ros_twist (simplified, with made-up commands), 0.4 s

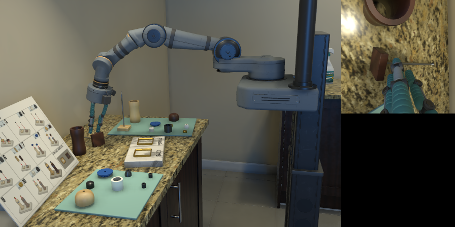R 775 118 69, 28 0 -96, 84 48 24, 27. Base. Camera 35 1336 512, 29 -92 -27, -96 -29 -4

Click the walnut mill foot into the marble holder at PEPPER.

twist: {linear: {x: 0.001, y: 0.002, z: 0.000}, angular: {x: -0.18, y: 0.03, z: 0.71}}
gripper: {position: 0.027}
cmd_vel: {linear: {x: 0.000, y: 0.000}, angular: {z: 0.000}}
